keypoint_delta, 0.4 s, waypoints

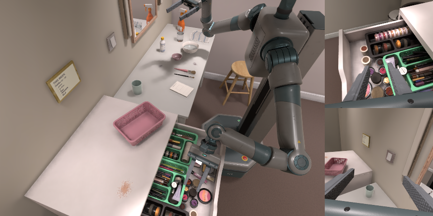R 77 483 1214, -80 28 -53, -55 0 83, 128. L 130 826 290, -33 74 -59, -89 -3 46, 47. Camera 949, 0 75 66, 100 0 0

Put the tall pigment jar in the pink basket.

R500500501500500499501500499 L506521481519510492524506504
